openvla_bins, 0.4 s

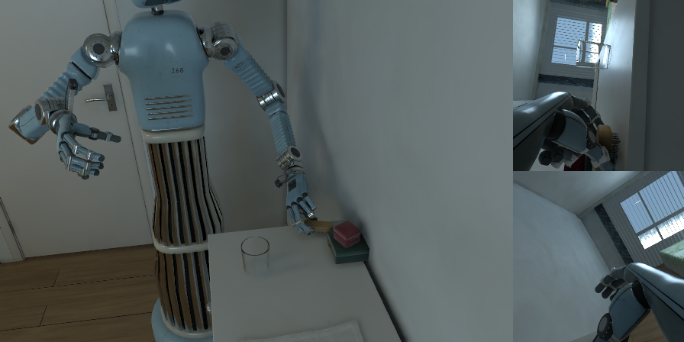R -338 -50 1016, 95 27 13, 0 42 -91, 108, tips 16 23 126, 25 155 127, 7 155 127, -11 156 122, -28 156 103. L 173 167 1427, 66 74 11, 31 -40 86, 56, tips 16 -53 128, 26 -126 127, 7 -126 127, -10 -63 66, -21 -61 58. Camera 931, -4 -85 -53

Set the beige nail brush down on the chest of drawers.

128 128 128 128 128 128 255 128 128 128 128 128 128 128 128 128 128 128 128 128 128 128 129 93 112 128 128 128 129 128 128 128 128 128 128 128 128 128 128 128 130 128 128 130
